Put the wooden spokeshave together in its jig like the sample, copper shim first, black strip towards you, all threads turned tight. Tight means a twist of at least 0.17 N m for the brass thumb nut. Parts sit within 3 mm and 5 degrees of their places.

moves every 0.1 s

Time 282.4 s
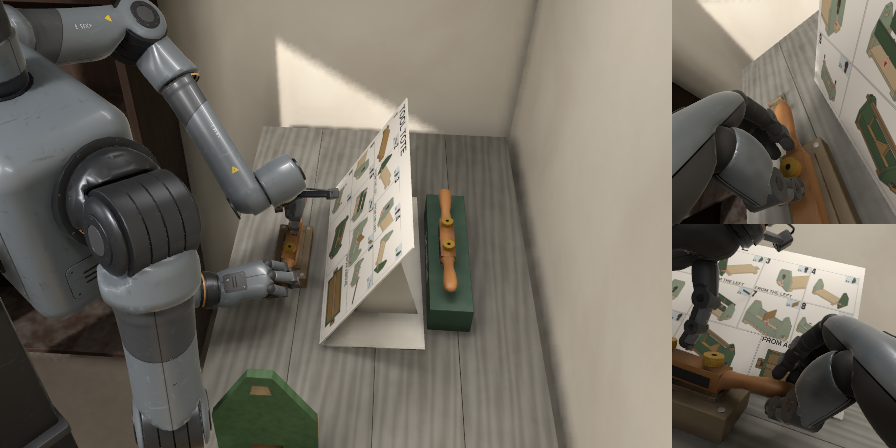C544 R476750476553572545583444492021t517528624i525563625m506566625r487541565e448702375 L481746513500600500515499401031t517477624i526430625m506429624r487460566e416650524

L500500499501468501500
hold
L500500500500498500500
hold
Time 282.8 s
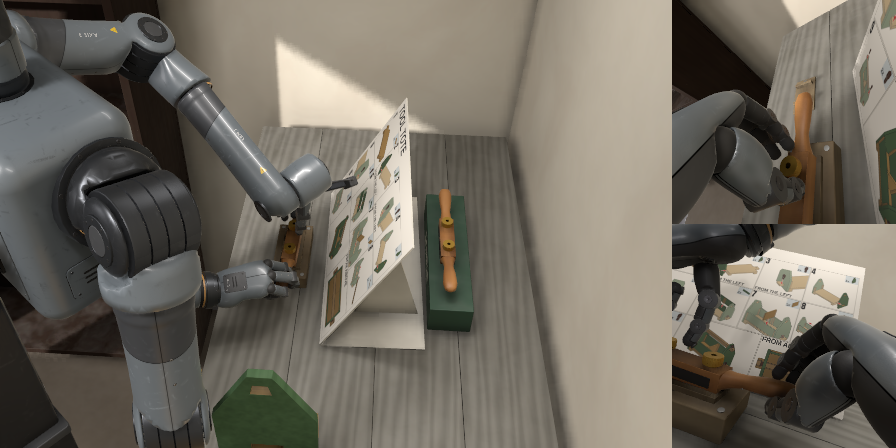C544 R476750476553572545583444492021t517528624i525563625m506566625r487541565e448702375 L481746513500600500543500410031t517477624i526430625m506429624r487460566e419654520

Lt500496500i500504500m500502500
L500502500500502500500t500494500i499506500m500508500
L500503500500504500500t500494500i499506500m500505501
L500502501500506500500t500494500i499506500m500505500
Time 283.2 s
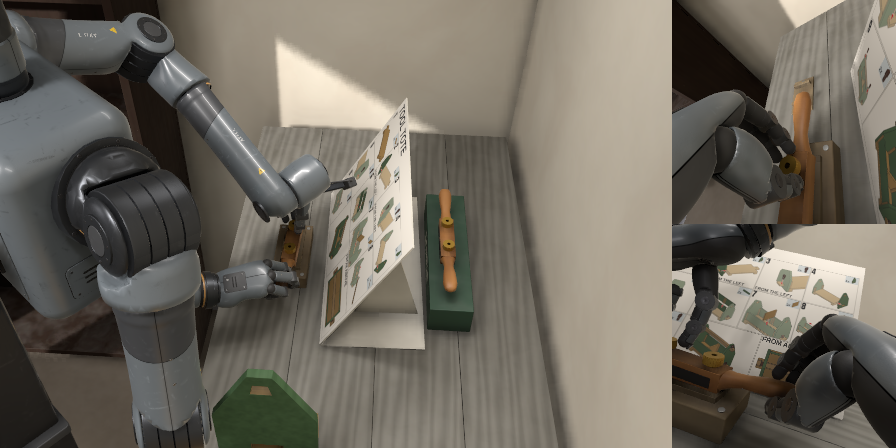C544 R476750476553572545583444492021t517528624i525563625m506566625r487541565e448702375 L481746513500600500540500408020t517472624i525435625m506435625r487460566e418654520

L500501501500507500500t500496499i500503499
L500501501500508500500t501486496i499507498m500507497r500500498e500494503
L499501500500510500500t502480493i499509497m500509496r500500497
L500500500500517500500t502480493i499510497
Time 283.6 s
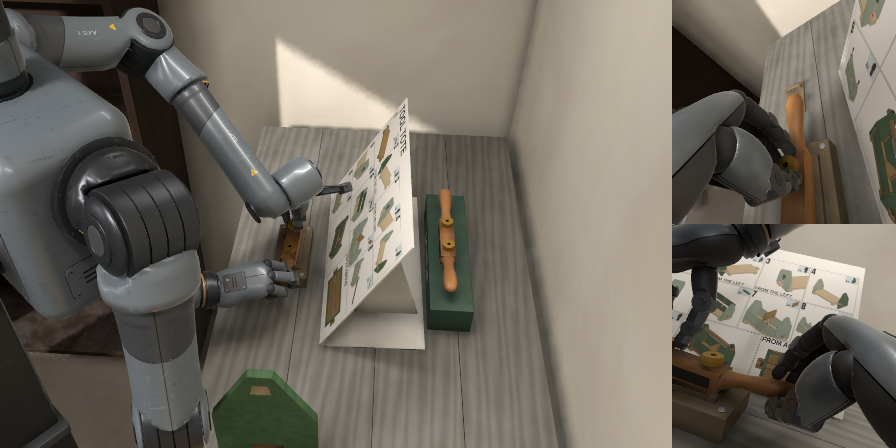C544 R476750476553572545583444492021t517528624i525563625m506566625r487541565e448702375 L481747513500600500529500404013t517468623i525438624m506438624r487460565e418652522

L500500500500526500500r500500497
L500500500500538500500r500500497e488482516
L500500500499549500500t502483494e484474520
L500500500499555500500r500500497
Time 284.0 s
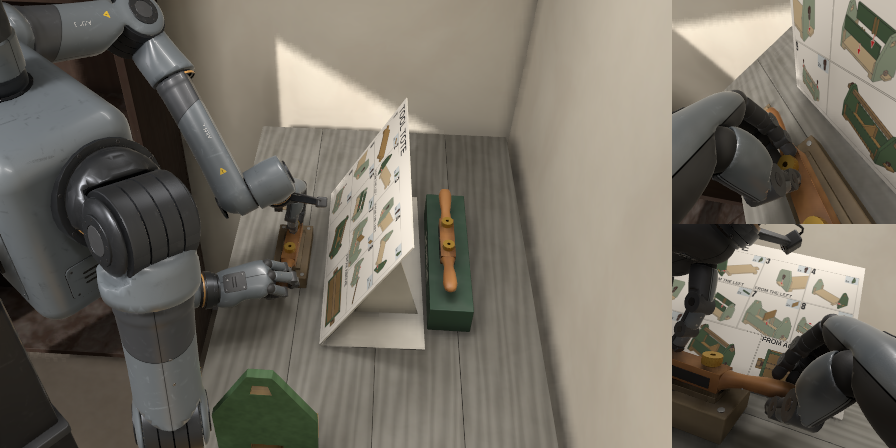C544 R476750476553572545583444492021t517528624i525563625m506566625r487541565e448702375 L481747513500600500475500403013t517468623i525439624m506438624r487460561e413645528

L500500500499556500500e479474519
L500500500499556499500t501484495i499509497m500506498r500499497
L500500499498556500500e472488516
L500500499498556500500
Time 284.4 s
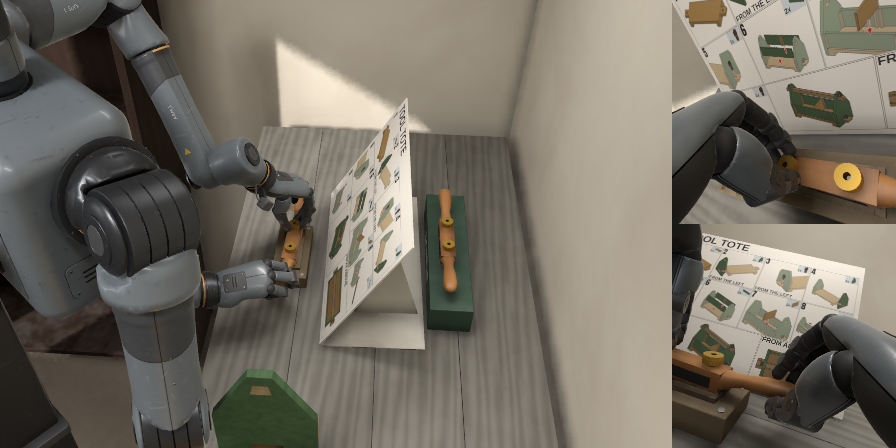C544 R476750476553572545583444492020t517528624i525563625m506566625r487541565e448702375 L481746513499600501412500453013t516468623i525439624m506438624r487459558e403636535

L500501499498556499500t502485495i499508497r500499499
L500501499499557499500
L500501499499556500500t502486496r500499499
L500501499499556500500t502485495r500499499
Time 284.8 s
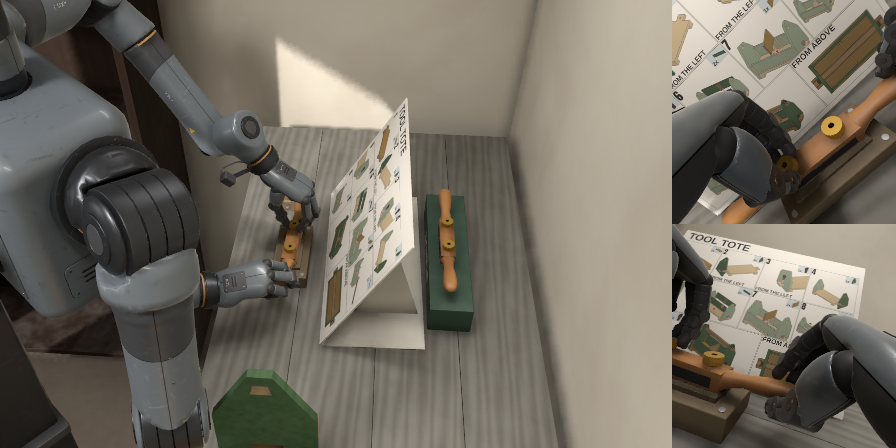C544 R476750476553572545582444492020t517528624i525563625m506566625r487541565e448702375 L480747513500600501405499533013t516469623i525440624m506438624r487458557e395639538

L500501500499556500500t502484495e510523492
L500501500499556500500
L500501499499556501500
L501501499499556501500t502483494m500506497
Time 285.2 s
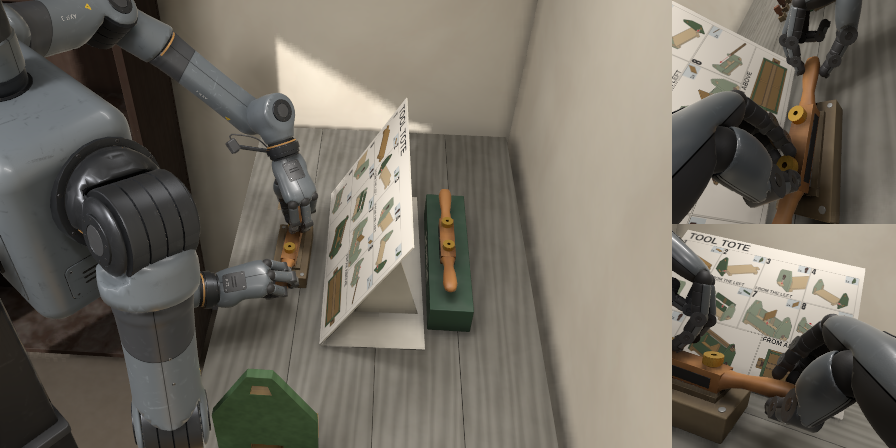C544 R476750476553572545582444492021t517528624i525563625m506566625r487541565e448702375 L480747513500600501460499592013t516469623i525439624m506439624r486457556e404647533

L501501499499557501500
L501501499499556500500
L501501499500552500500t503481494i499509497m500507497
L501500498500533501500t503480493i499510497m500508497
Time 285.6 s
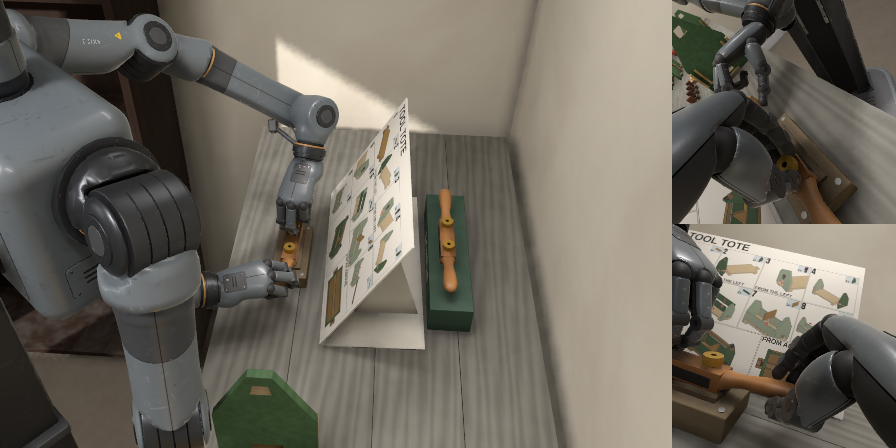C544 R476750476553572545583444491021t517528624i525563625m506566625r487541565e448702375 L480747514501600500538500592013t516468623i525439624m506439623r486457556e422654517

L501500498500513501500t503479493
L500501498
Lt502480493
Lt501485496i499508498m500506498
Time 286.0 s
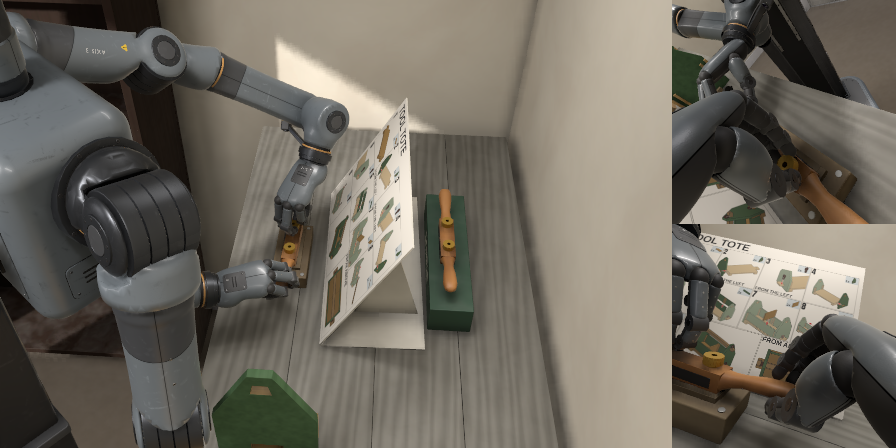C544 R476750476553572545582444492021t517528624i525563625m506566625r487541565e448702375 L480747513500600500549500587012t517468623i525439624m506439623r486457556e424656513

L501500498500499500500t500495498i500502499m500502499
Lt500501500i500499500m500499500
L500499499500497500500i500498500
L500498499500495500500t500501500i500498500m500498500
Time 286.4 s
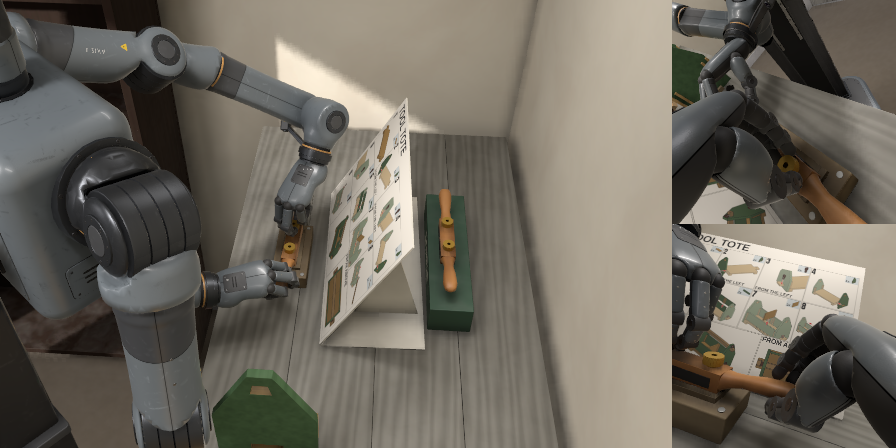C544 R476750476553572545583444492021t517528624i525563625m506566625r487541565e448702375 L480747513500600500547500588016t517471623i525438624m506438623r486457556e424655514

L500497499500489500500t500501500i500497500m500497500
L500497499500482500500t500505500i501494500m500494500r500501502
L500498500500472500500t500506500i501494500m500494501r500501505
L500499500500462500500m500495501r500501505e472485530
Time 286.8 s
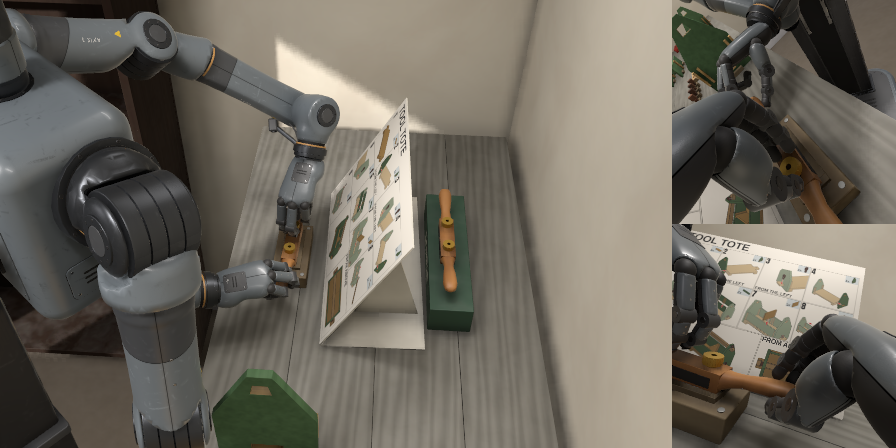C544 R476750476553572545583444492021t517528624i525563625m506566625r487541565e448702375 L480746513499600500522500598026t517475623i525432624m506432624r487458558e418652521

L500499500500454499500t500502500i500498500r500501505
L500499500500449499500i500499500r500501505
L500499500500447499500r500501505
L500499499500446500500
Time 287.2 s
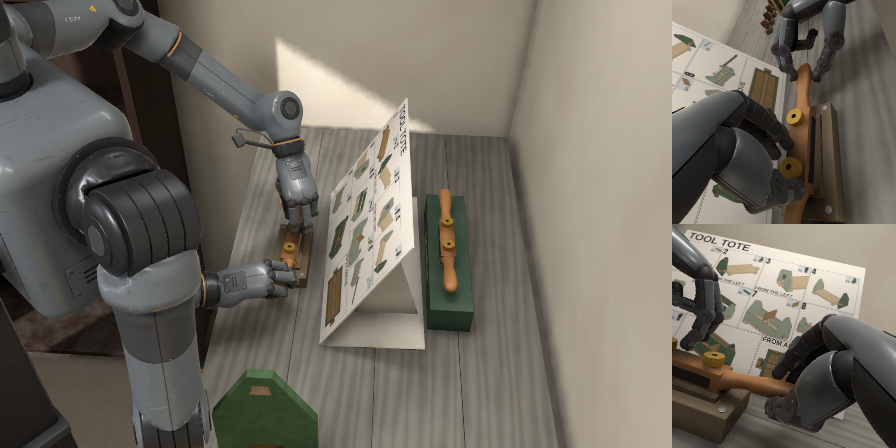C544 R476750476553572545583444492021t517528624i525563625m506566625r487541565e448702375 L480746513499600501452499588031t517477623i526430624m506430624r487459565e402645534

L500500499500446500500
L501500499500446499500
L501500499500447499500
L502500500501447500500
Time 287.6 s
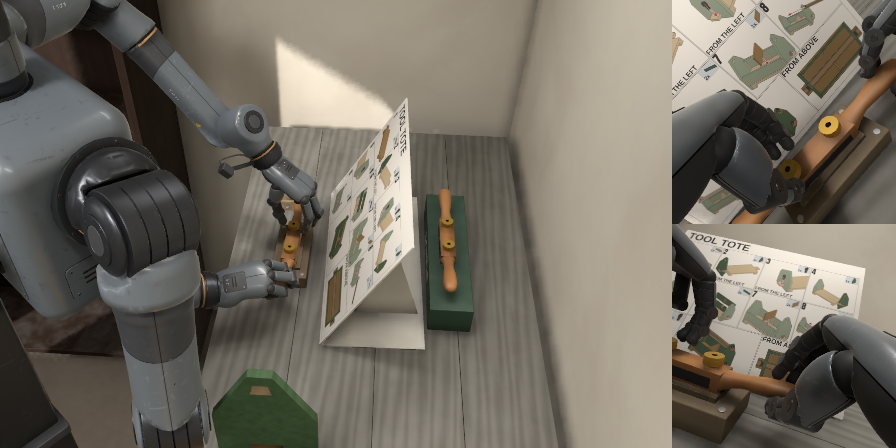C544 R476750476553572545582444492021t517528624i525563625m506566625r487541565e448702375 L480746512500600499404500528031t517477623i526430624m506430624r487459567e395638538

L501500501501446500500
L501500501501446500500e518497493
L499501501502447501500
L497502502502447502500
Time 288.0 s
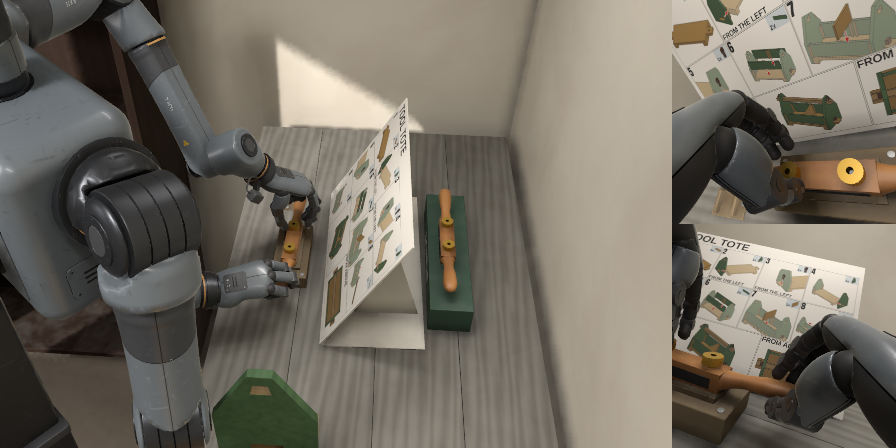C544 R476750476553572545583444491021t517528624i525563625m506566625r487541565e448702375 L482745512501600499413500451031t517477623i526430624m506430624r487459567e404635535

L498502501502447501500
L500501500502447501500e521526483
L500501500502447501500e523524480
L500500500501447501500
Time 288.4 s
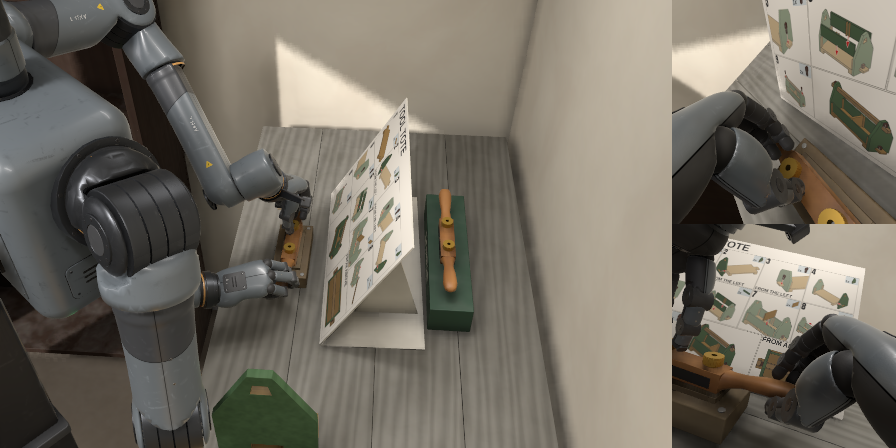C544 R476750476553572545583444492021t517528624i525563625m506566625r487541565e448702375 L481745513500600500473500404031t517477623i526430624m506430624r487459567e411645529

L500500500501447501500e520526476
L500501500501450501500
L500501499501468501500
hold
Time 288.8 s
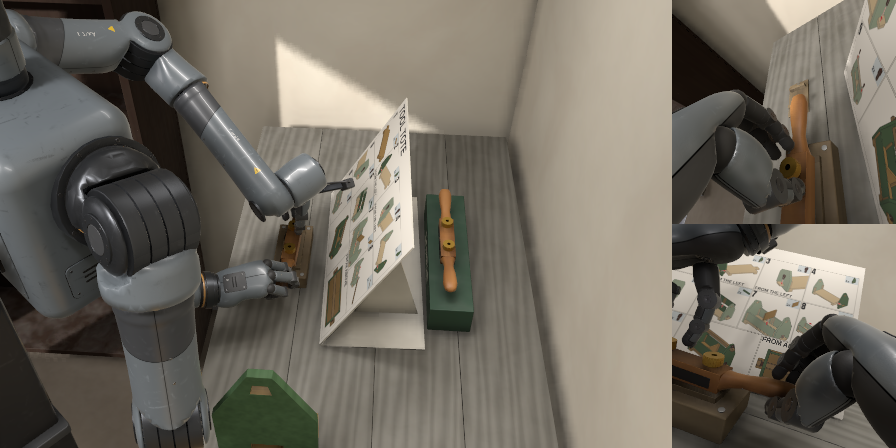C544 R476750476553572545583444492021t517528624i525563625m506566625r487541565e448702375 L481746513500600500538500407031t517477623i526430624m506430624r487459567e417654521

hold
L499500500500500500500
Lt500497500i500502500m500502500
L500501500500502500500t500495500i499507500m500505500
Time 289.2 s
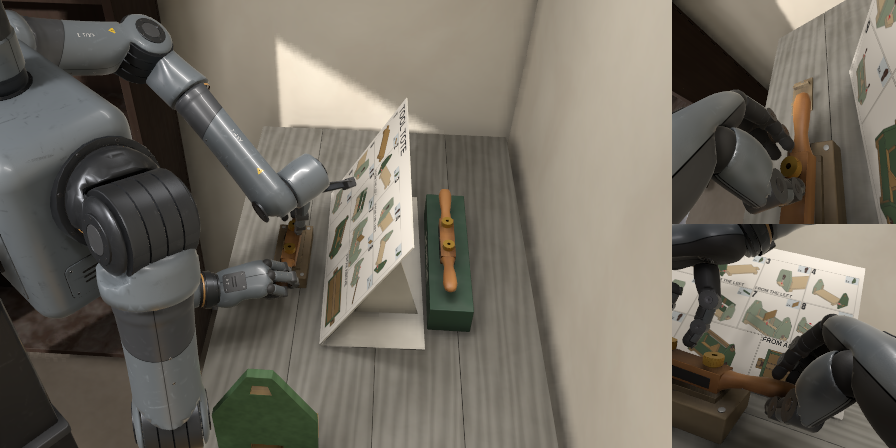C544 R476750476553572545582444492021t517528624i525563625m506566625r487541565e448702375 L480746513499600500539500408030t517477623i526430624m506430624r487459567e418654520

L500503501500504500500i500504500
L500503501500506500500t500496500i500504500m500505500
L499502500500507500500t500497500i500504500m500505500
L500501500500508499500t500497500
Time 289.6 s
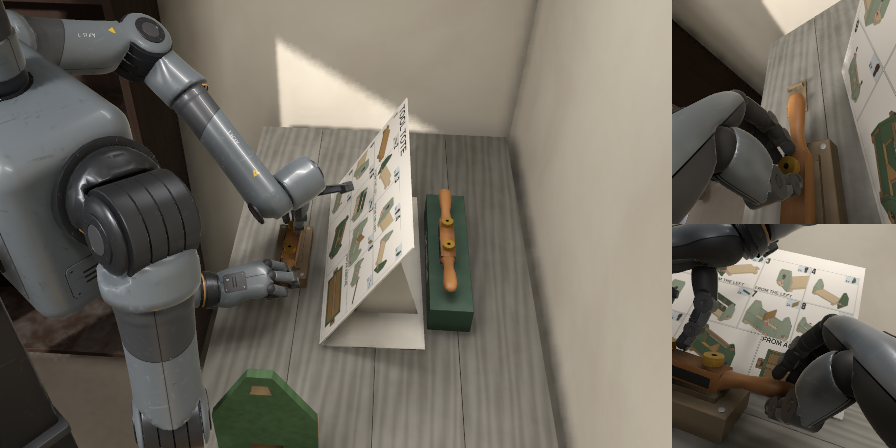C544 R476750476553572545583444492021t517528624i525563625m506566625r487541565e448702375 L481747513499600500532500405019t517472624i525436624m506437625r487459567e417654521

L500500500500510500500t501493498i500502499m500502499r500500499e499493505
L500500500500517500500t502481494i499507497m500507496r500500497
L500500500500526500500t503471488i499512495m500512494
L500500500499538500500t503472488i499514495m500513494r500500497e487480517
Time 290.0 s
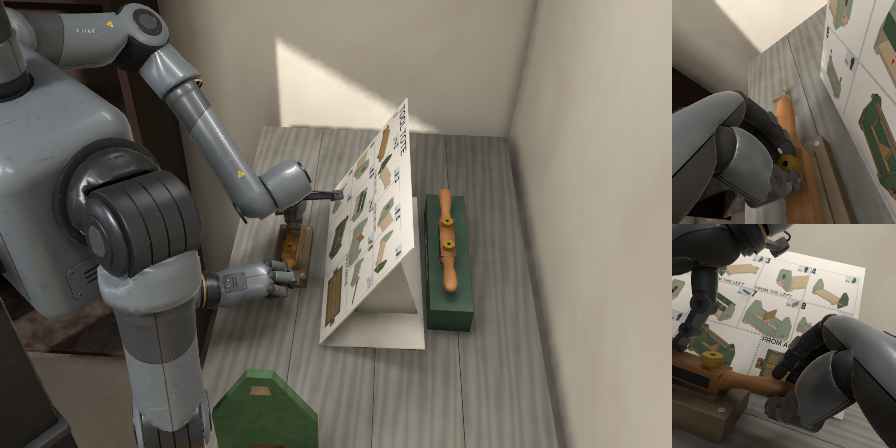C544 R476750476553572545583444492021t517528624i525563625m506566625r487541565e448702375 L481747513499600500507500400013t518468622i525438624m506439623r487459564e415651524

L500499500499549500500t503471487i499515494m500514493r500500497
L500499500499554499500t503470486i499517494m500515493r500500497e482471520
L500500500499556499500t503471487i499516494r500500497
L500500500499556500500t502473489i499515495m500513494r500500497
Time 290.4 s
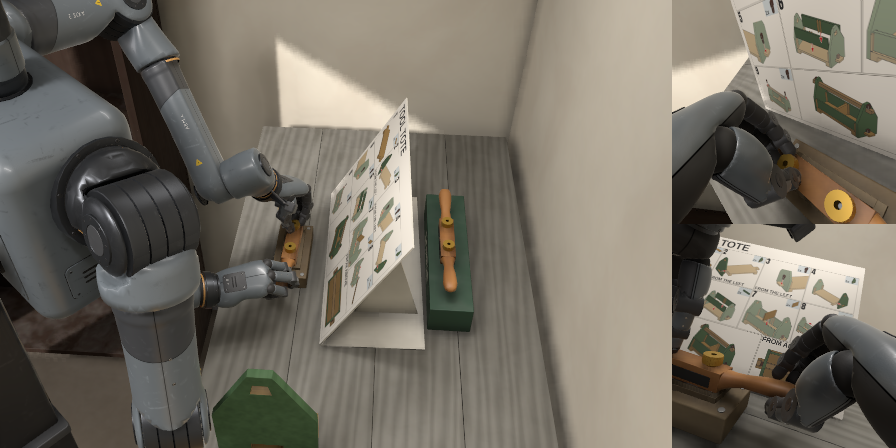C544 R476750476553572545582444492020t517528624i525563625m506566625r487541565e448702375 L481747513500600500436500423012t518467622i525439624m506439623r487459561e408640532

L501500499499556500500t502476490i499513495m500512495e477482514
L501500499498556499500t501478492i499512496m500511496r500499498
L500500498498556499500t501481493i499510497m500510496r500499498
L500500498499556500500t501483494i499509497m500509496
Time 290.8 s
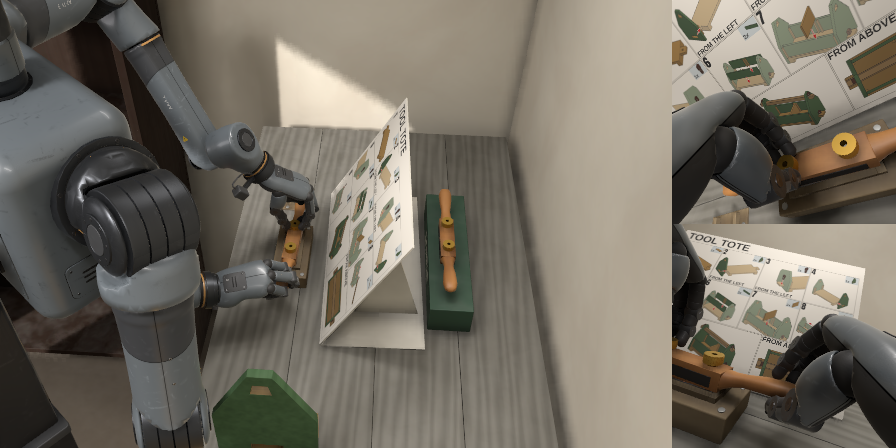C544 R476750476553572545582444492020t517528624i525563625m506566625r487541565e448702375 L481747513500600500400500495012t517468623i525439624m506439624r487459558e398636537

L499501499499556500500t502484495i499508498m500508497r500499499
L499501499499556500500t501485496i500507498
L499501500499556500500m500507497
L500501499499556500500
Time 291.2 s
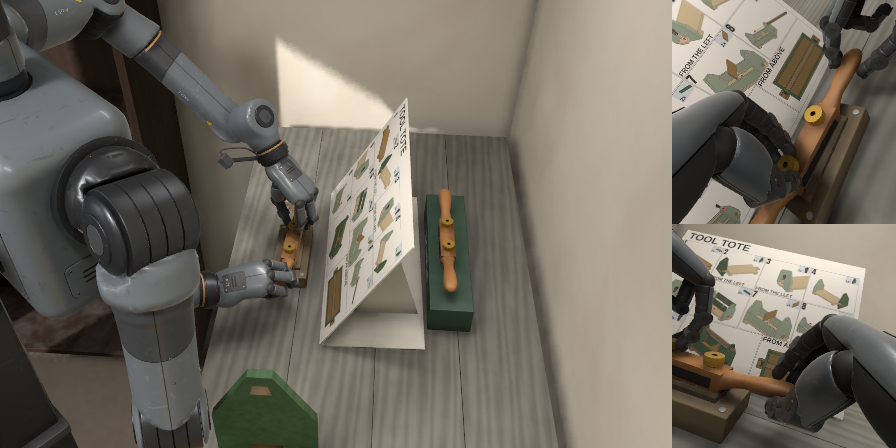C544 R476750476553572545583444492021t517528624i525563625m506566625r487541565e448702375 L480747513500600501429499570013t517469623i525439624m506439624r486458557e397644536

L500501499499556501500t501485495i500506498m500506497
L500501500499555501500t501486496m500506498
L500501500500556501500
L500501499500556500500t501485495m500507497
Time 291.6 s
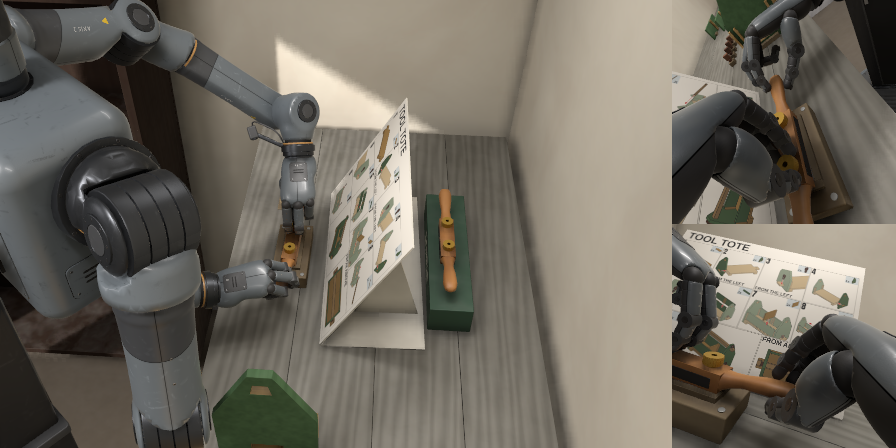C544 R476750476553572545583444491021t517528624i525563625m506566625r487541565e448702375 L480747513500600500504500600013t517469623i525439624m506439624r486458557e414651525

L500501499500552501500i499507498
L500501499500532501500
Lt502484494
L499501499501502500500t501483494i499508497
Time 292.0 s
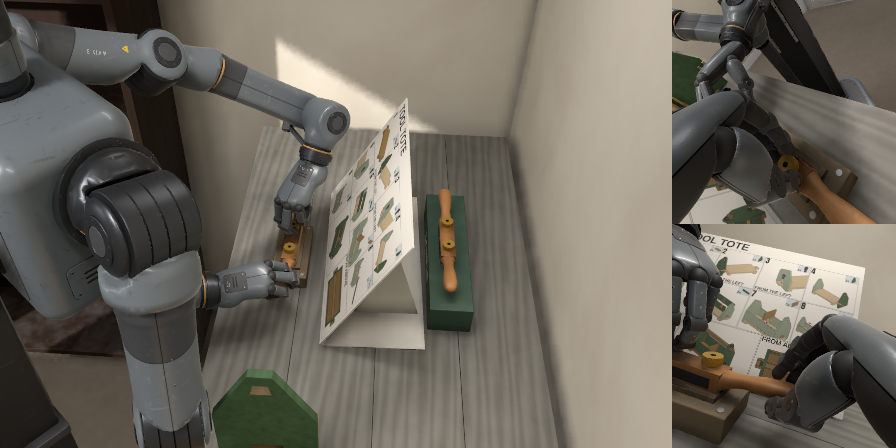C544 R476750476553572545583444491021t517528624i525563625m506566625r487541565e448702375 L480747513500600500551500586013t517469623i525439624m506439624r486458557e424656513

Lt501482494m500507497
Lt502480493i499509497m500508497
Lt501484495i499507498m500507497
L500500499500499500500t500495498i500502499m500502499
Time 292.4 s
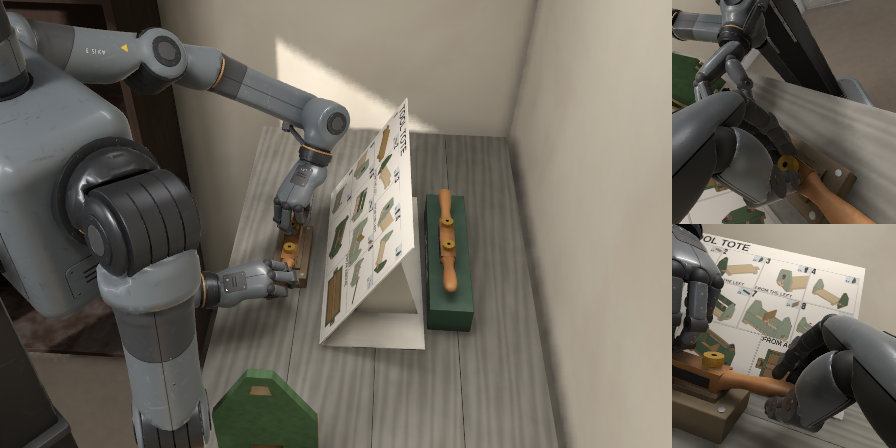C544 R476750476553572545583444492021t517528624i525563625m506566625r487541565e448702375 L480747513500600500551500586013t517469623i525439624m506439624r486458557e424656513

L500499499t500501500i500499500m500499500
L500498499500497500500t500501500
L500497499500495500500t500501500i500498500m500498500
L500497500500489500500t500501500i500497500m500497500
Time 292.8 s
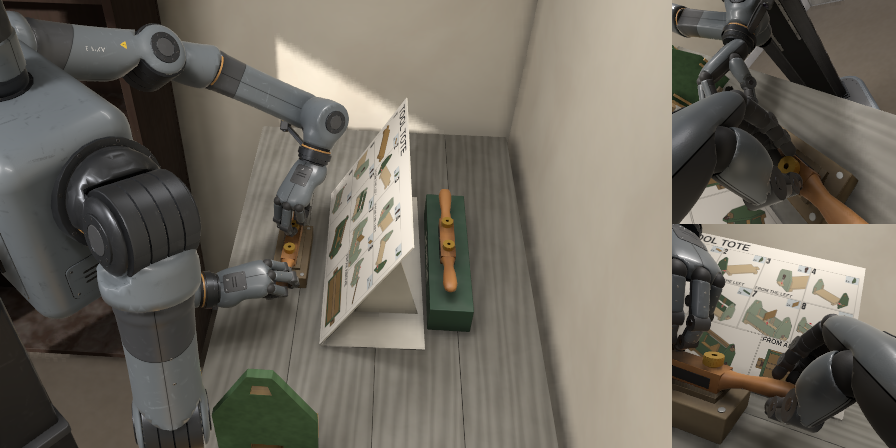C544 R476750476553572545583444492021t517528624i525563625m506566625r487541565e448702375 L479747513500600500547500588017t517472623i525438624m506438624r486458557e424655514

L500497500500482500500t500505500i501494500m500493500r500501502
L500498500500472500500t500506500i501494500r500501505
L500499500500462500500i500495501m500495501r500502506
L500500499500453500500t500501501r500501506e463485533
